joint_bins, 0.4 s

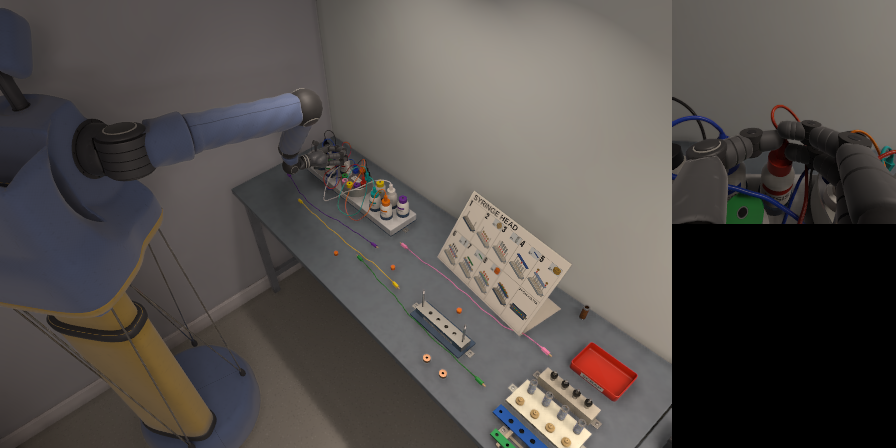R joints 79 41 -131 83 -37 -84 -98, 894 -587 155, 69 -71 -16, -71 -70 7, 0, tips 0 -13 161, 15 2 158, -15 12 161. Torso joints 926. Base. Camera -764 -1083 1402, 67 24 -70, 23 -97 -10

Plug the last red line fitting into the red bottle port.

128 129 129 129 127 127 128 27 128 102 142 128 153 137 128 152 137 128 128 128 128
